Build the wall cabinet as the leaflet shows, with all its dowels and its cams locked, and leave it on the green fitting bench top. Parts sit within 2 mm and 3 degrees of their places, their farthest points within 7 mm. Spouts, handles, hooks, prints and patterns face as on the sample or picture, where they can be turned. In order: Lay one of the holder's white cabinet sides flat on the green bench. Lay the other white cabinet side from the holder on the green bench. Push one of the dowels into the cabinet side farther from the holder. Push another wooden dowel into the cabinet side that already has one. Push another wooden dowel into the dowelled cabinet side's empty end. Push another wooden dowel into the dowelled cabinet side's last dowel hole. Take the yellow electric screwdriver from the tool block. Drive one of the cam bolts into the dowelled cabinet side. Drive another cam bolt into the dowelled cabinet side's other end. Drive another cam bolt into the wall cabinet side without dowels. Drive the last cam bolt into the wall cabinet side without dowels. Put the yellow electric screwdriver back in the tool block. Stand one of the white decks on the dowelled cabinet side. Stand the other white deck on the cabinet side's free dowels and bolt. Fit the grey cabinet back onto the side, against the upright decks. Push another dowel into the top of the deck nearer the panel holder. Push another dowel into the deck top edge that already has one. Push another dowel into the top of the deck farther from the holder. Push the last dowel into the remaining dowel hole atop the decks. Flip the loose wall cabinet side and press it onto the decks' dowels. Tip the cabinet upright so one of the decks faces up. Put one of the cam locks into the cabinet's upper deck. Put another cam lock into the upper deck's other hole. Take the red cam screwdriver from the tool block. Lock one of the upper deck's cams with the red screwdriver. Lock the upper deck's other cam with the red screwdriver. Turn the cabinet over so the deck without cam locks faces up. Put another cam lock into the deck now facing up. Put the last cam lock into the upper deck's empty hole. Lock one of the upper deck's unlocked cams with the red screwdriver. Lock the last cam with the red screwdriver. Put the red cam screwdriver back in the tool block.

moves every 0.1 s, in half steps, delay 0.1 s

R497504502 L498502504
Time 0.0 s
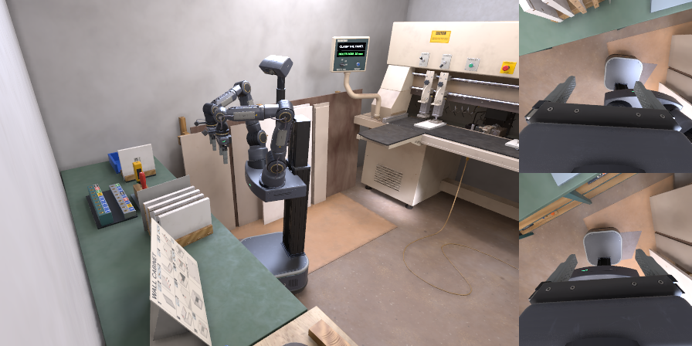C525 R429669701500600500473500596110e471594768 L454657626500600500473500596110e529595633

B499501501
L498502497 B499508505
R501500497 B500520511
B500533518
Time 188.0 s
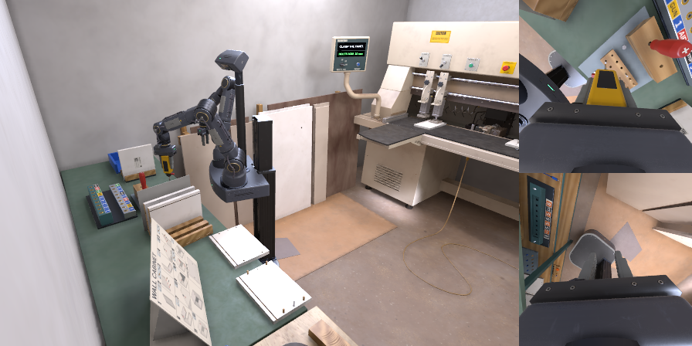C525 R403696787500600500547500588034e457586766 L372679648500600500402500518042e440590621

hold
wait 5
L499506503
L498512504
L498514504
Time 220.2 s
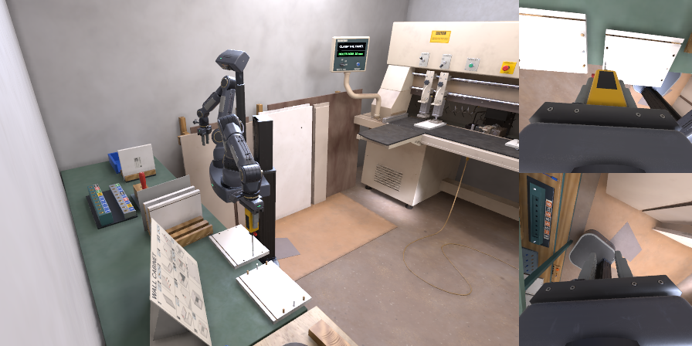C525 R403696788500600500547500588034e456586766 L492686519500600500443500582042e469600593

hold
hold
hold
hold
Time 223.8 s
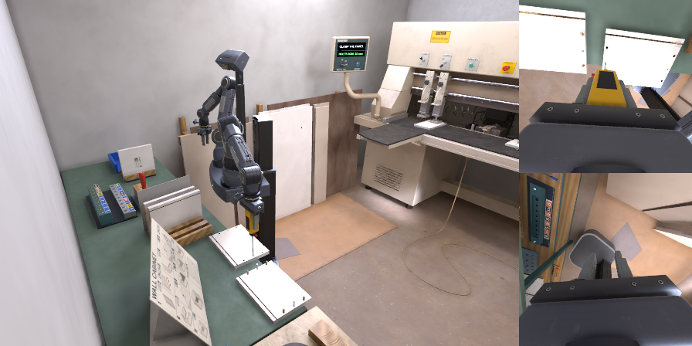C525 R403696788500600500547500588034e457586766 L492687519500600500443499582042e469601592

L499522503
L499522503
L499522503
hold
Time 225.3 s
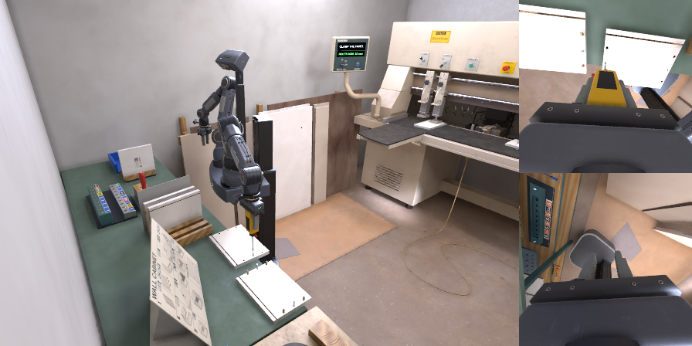C525 R403696788500600500547500588034e457586766 L492688519500600500442499582042e469601591

L499504503
L499490506
L492480514
L483474529497498499500
L467474553498494501500
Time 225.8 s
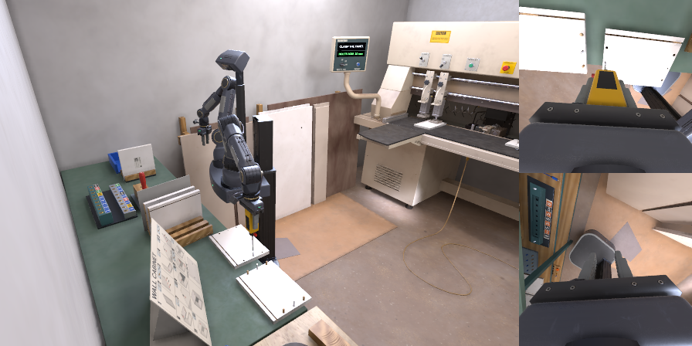C525 R403696787500600500547500588034e457586766 L491686520500600500444500583042e469599594

L453474572500492500500
L445474586500490500500
L442474593500488500500
L443476594501488502500
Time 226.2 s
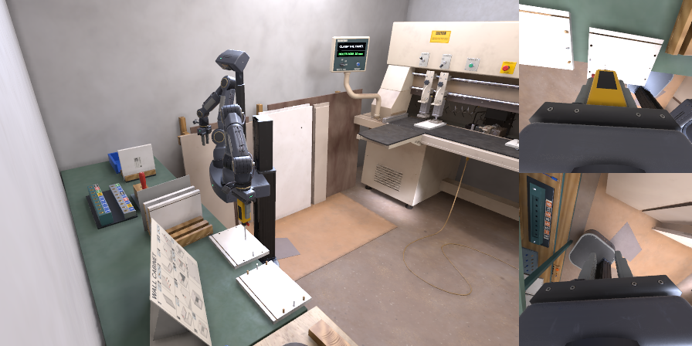C525 R403696788500600500547500588034e456586767 L482681533500600499439500580042e472590609

L445476593503488501500
L443478597502488499500
L443478597500488500500
L444480596501486502500
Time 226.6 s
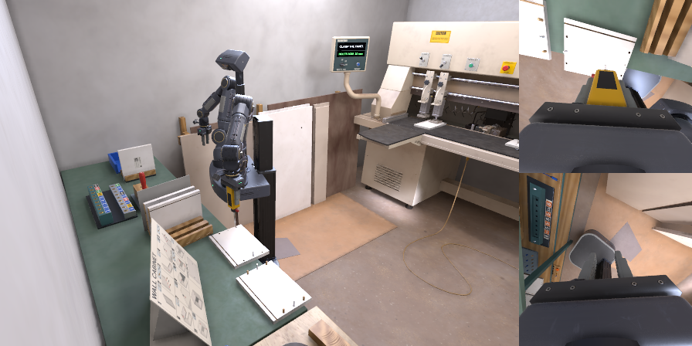C525 R403696788500600500548500588034e456586766 L469677553500600499433501574042e485585628

L442482600503486501500
L444484599503486501500
L444484599501486502500
L443486597501486502500e504502510
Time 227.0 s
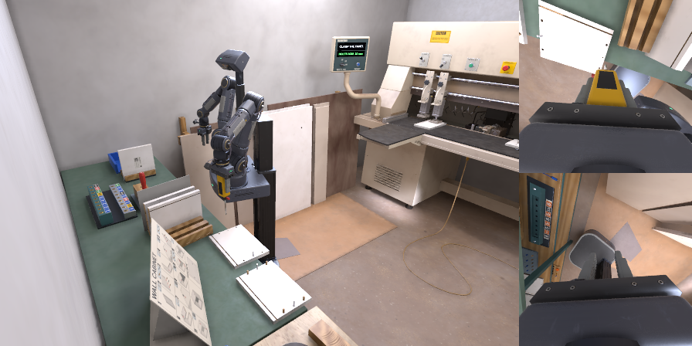C525 R403696788500600500547500588034e456586766 L457673573500600499426501567042e496586641

L440488596501486502500
L438490598503486501500
L436492597504486502500
L432494595504486502500
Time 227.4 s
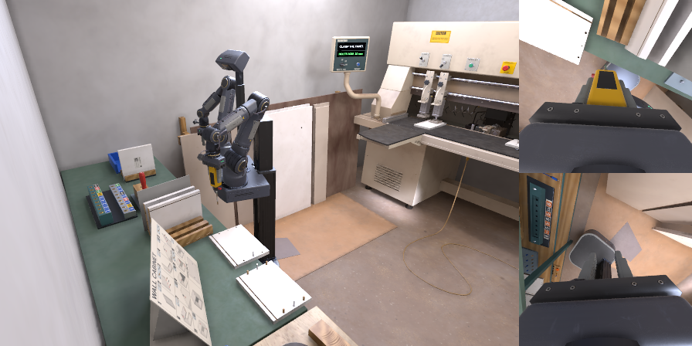C525 R403696788500600500547500588034e457586766 L445671593500600499419501559042e502588648

L429496594501486502500
L425498592501486502500
L421500589503486501500
L419500586504486502500
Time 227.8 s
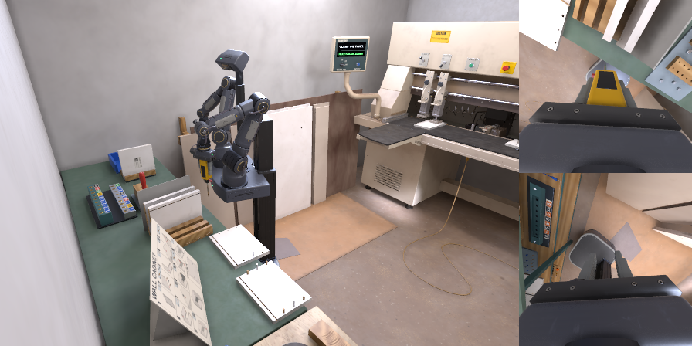C525 R403696788500600500547500588034e457586766 L430670612500600498413501550042e502588644

L417502582504486502500
L413504580503486501500
L411506577503488501500
L407506574504488502500
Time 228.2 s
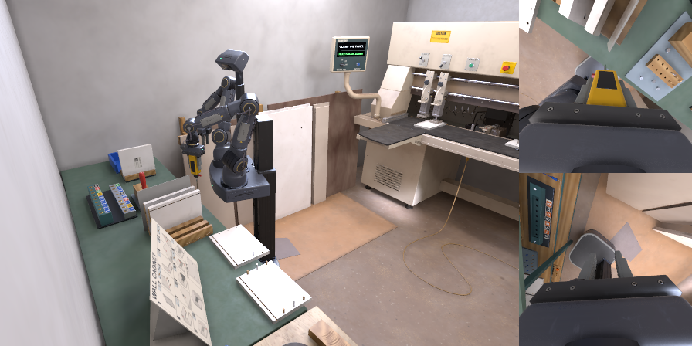C525 R403696788500600500547500588034e457586766 L413671628500600498408501540042e488585628

L406506573504488502500
L406508568503488501500
L404510565502490499500
L402510561503490501500
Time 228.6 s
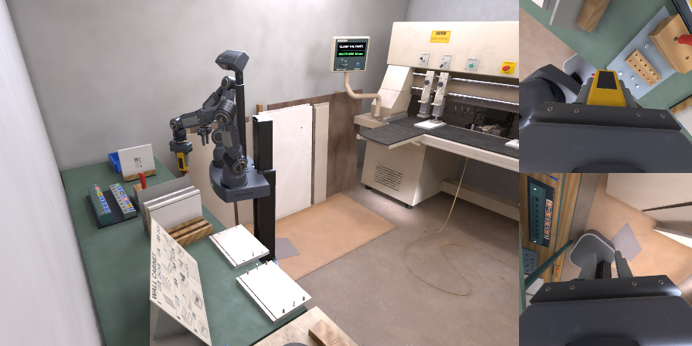C525 R403696788500600500547500588034e457586766 L393672642500600499405500532042e460590609

L404510558501490502500
L403510556500490500500
L404510553502490499500
L406510549503490501500e401552522
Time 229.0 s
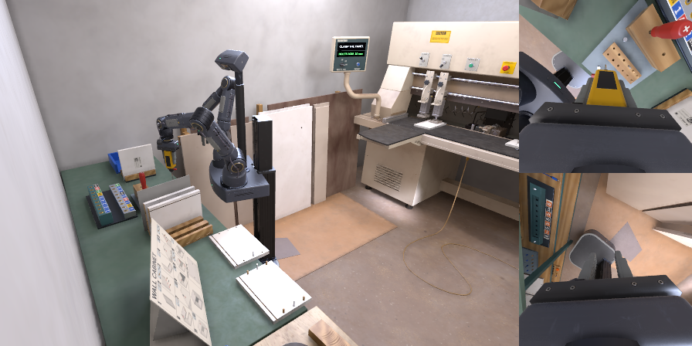C525 R403696788500600500547500588034e457586766 L372674654500600499403500525042e434598610

L413512542501492502500e413552524
L441518530501494502500
L470524516
L488516507
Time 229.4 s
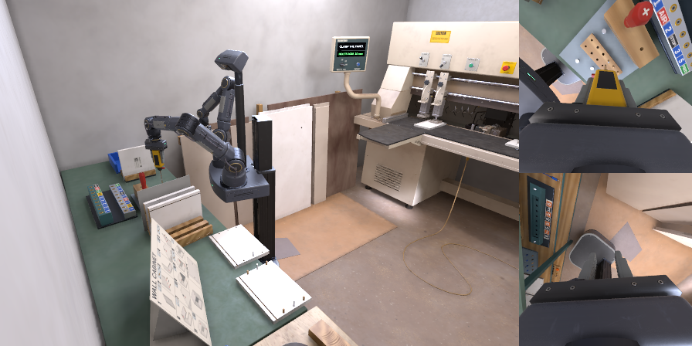C525 R403696788500600500547500588034e458586766 L355677663500600499402500519042e417606617

L498506504500500500500
hold
hold
hold
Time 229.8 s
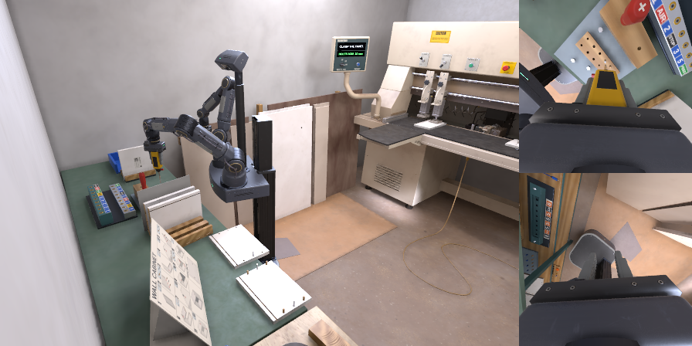C525 R403696787500600500547500588034e458587766 L353679663499600500402500519042e415607618

L502500503
hold
hold
L503506501
L502512499
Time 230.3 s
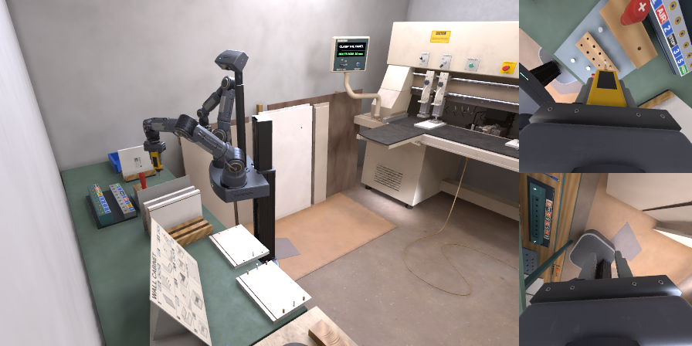C525 R403696788500600500547500588034e458586766 L353679663500600500402500519042e415607618

L502516499
L503514501
L502512503
L502510503
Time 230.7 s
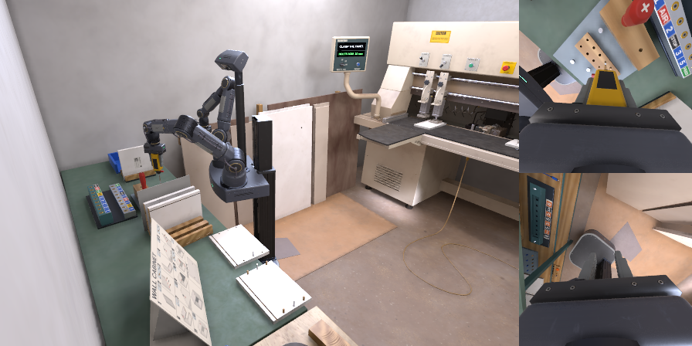C525 R403696788500600500547500588034e458586766 L353682662500600500402500519042e415608617

L502510503
L502512503
hold
hold
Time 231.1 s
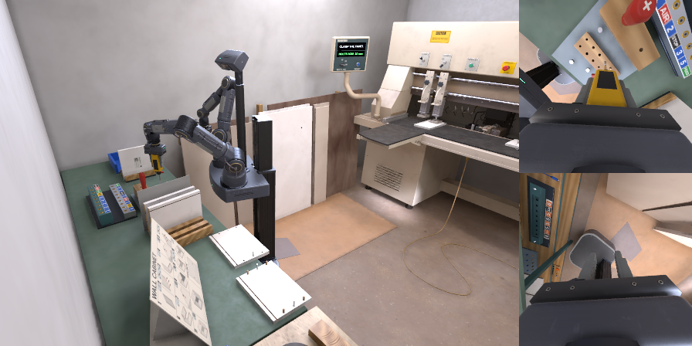C525 R403696788500600500547500588034e458586766 L353683663499600500402499519042e414608617

hold
hold
hold
hold
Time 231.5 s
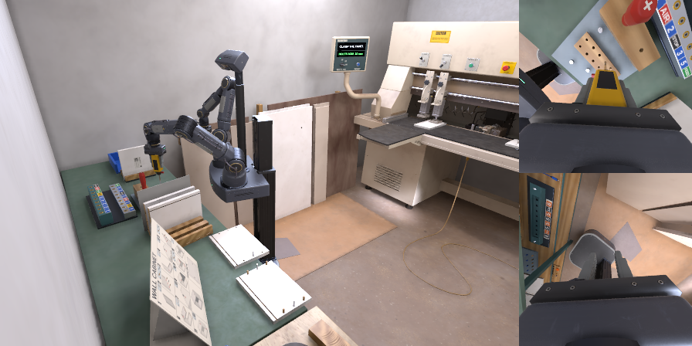C525 R403696788500600500547500588034e458586766 L353684663499600500402499519042e414608617

hold
L501496502
L501482502
L502466503
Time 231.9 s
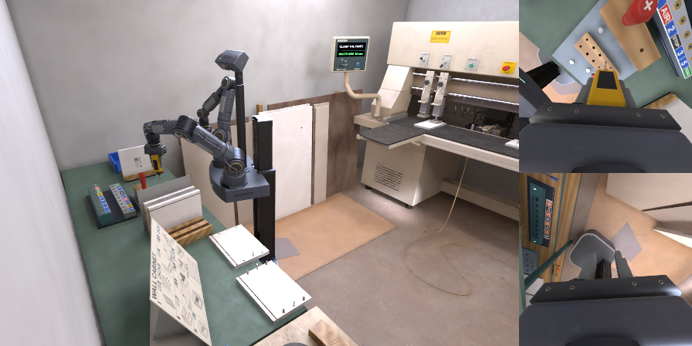C525 R403696788500600500547500588034e458586766 L353684662500600500402500519042e414608617

L505456504
L514444500500502500500e512494485
L528436492500504500500
L557448478500510500500
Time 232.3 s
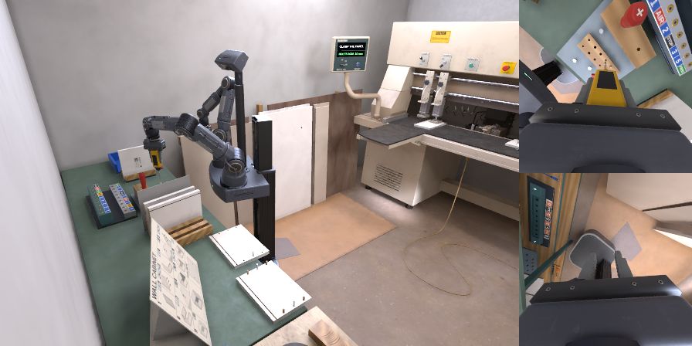C525 R403696788500600500547500588034e458586766 L354675662500600500402500520042e417605617

L585464466500514500500
L598476457499516498500
L602482455499518498500
L599486455499518498500e603476469
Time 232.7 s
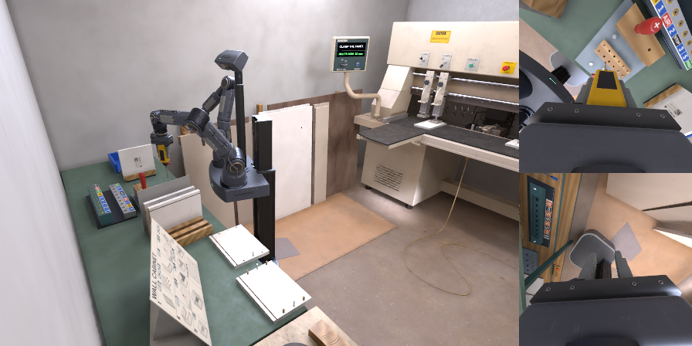C525 R403696787500600500547500588034e458586766 L370666655499600500404499528042e434597611

L600488452499518498500e615476480
L596492450499516498500
L595494445500516500500
L593498444500518500500
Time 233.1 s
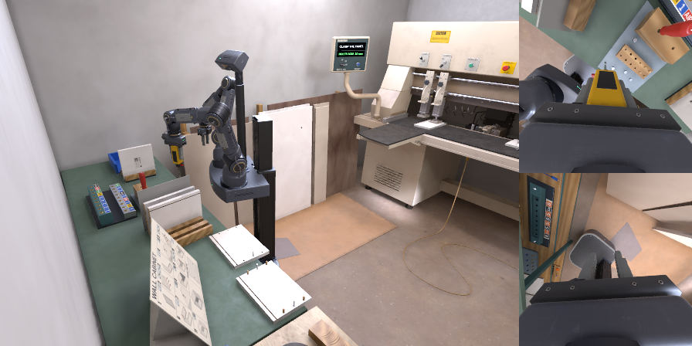C525 R403696787500600500548500588034e457586766 L391664643500600500409500541042e460590609

L591500441499518498500
L588502438499516498500
L589504435499516498500
L586506434499516498500
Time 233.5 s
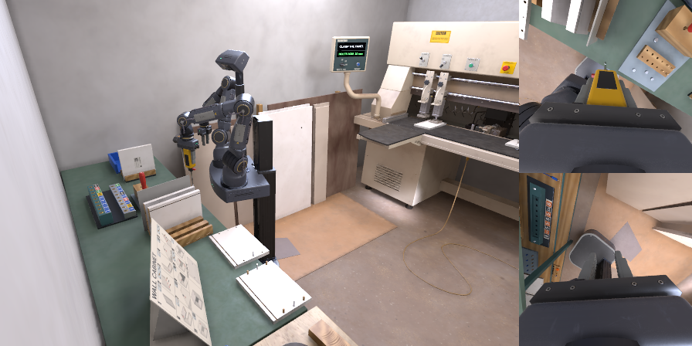C525 R403696788500600500548500588034e457586766 L410664630500600500415500552042e488585629

L588508429499516498500
L584510426500518500500
L582512423499518498500
L576512422497516499500
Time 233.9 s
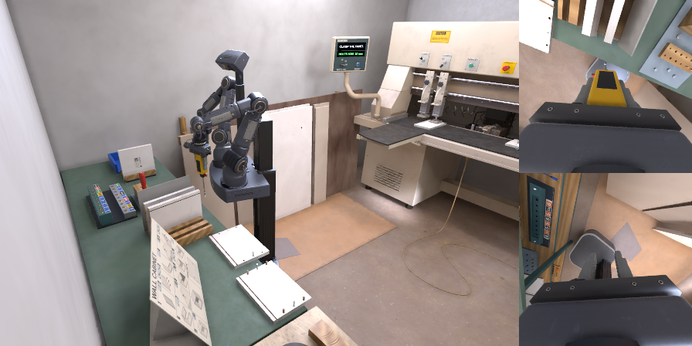C525 R403696788500600500548500588034e457586766 L428666614499600501422499562042e501588645

L572514419497516499500
L571516413499516498500
L567518411498516497500
L563520409498518497500
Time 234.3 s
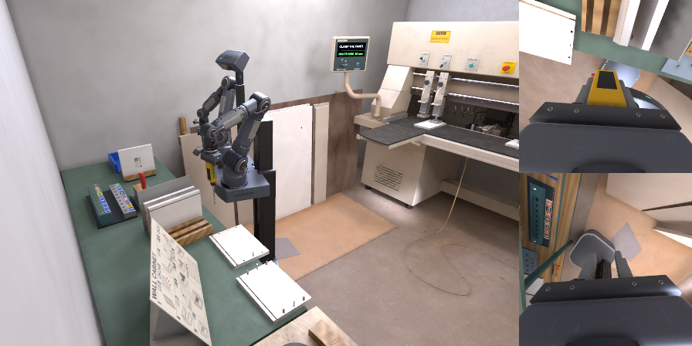C525 R403696788500600500547500588034e457586766 L443669596499600501430499571042e503588649

L559520406497518499500
L553520411497516499500
L547520416499514498500
L533524439498510497500
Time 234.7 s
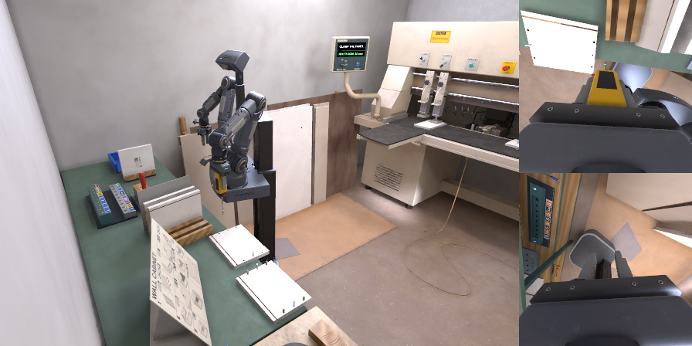C525 R403696788500600500547500588034e457586766 L455674577499600500440499580042e497586642

L518528465
L509518487499502498500
L504504500
hold
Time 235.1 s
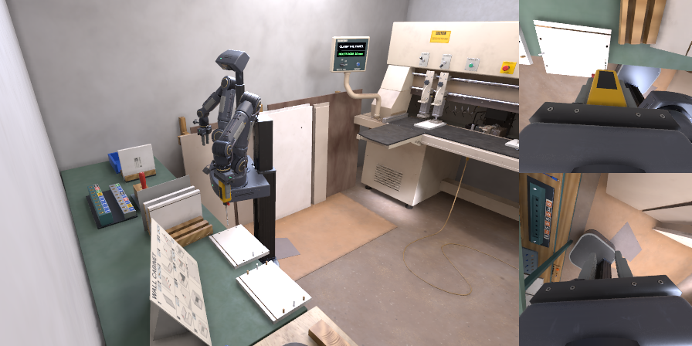C525 R403696788500600500547500588034e456586766 L460679567500600500443500583042e491585636

hold
hold
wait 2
L500508504
L499518506
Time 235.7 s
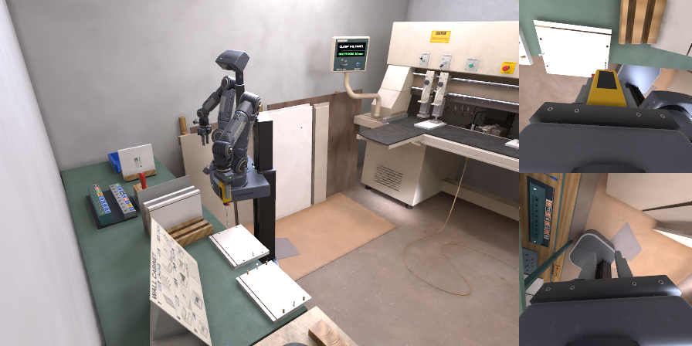C525 R403696788500600500547500588034e457586766 L460679567500600500444500583042e491585635

L499522506
L498518504
L500514504
L502510503
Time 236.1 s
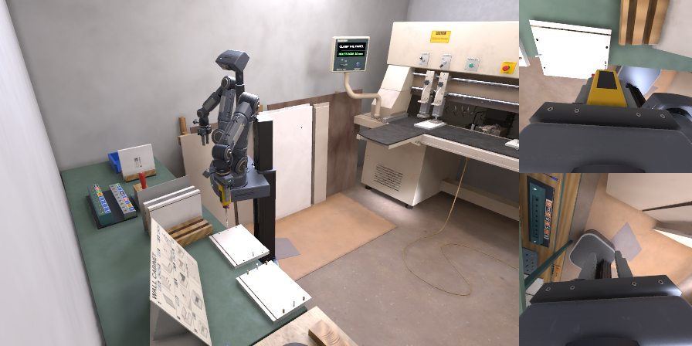C525 R403696788500600500547500588034e457586766 L459683567500600500444500583042e490585633

L503510505
L500508504
L500504504
hold
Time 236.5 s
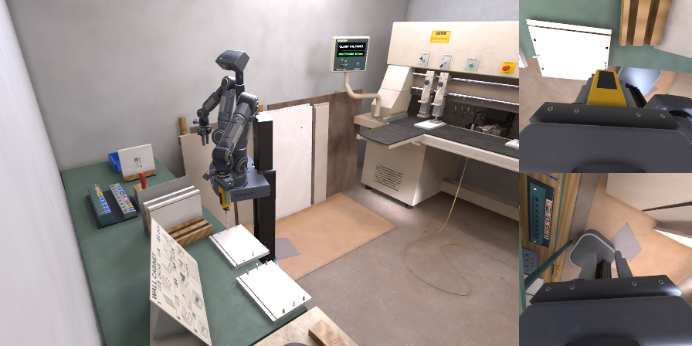C525 R403696788500600500547500588034e457586766 L459686567500600500444500583042e488585632

hold
hold
hold
L503502505
L503504505
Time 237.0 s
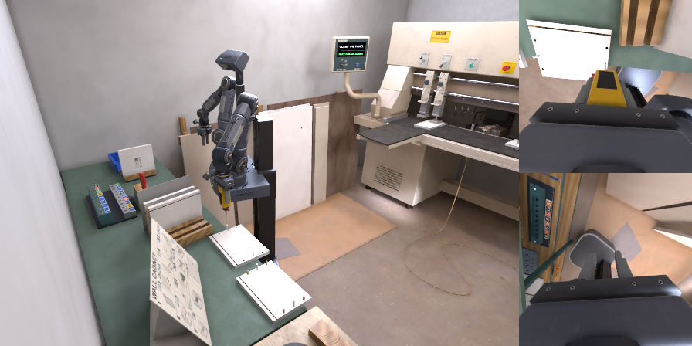C525 R403696788500600500547500588034e457586766 L459686567500600500444500583042e488585632

hold
hold
hold
hold
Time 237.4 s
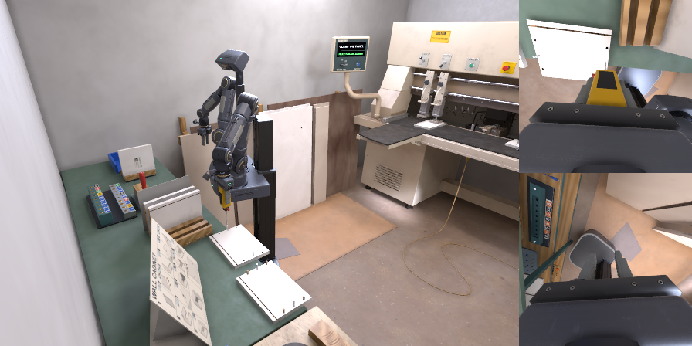C525 R403696788500600500547500588034e457586766 L460686567500600500443500582042e488585632

hold
hold
hold
L500506504
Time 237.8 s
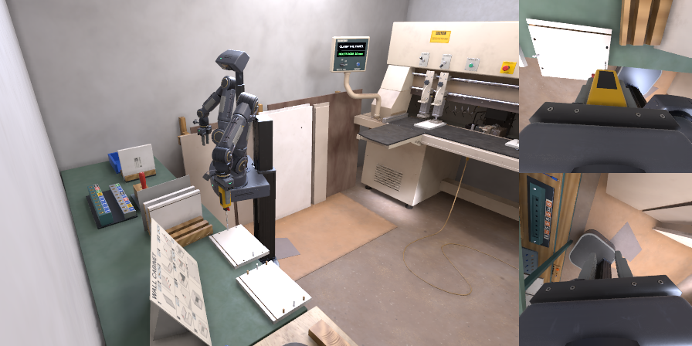C525 R403696788500600500547500588034e457586766 L460686567501600500443500582042e488585632

L500508504
L499508503
L501508502
L502508503
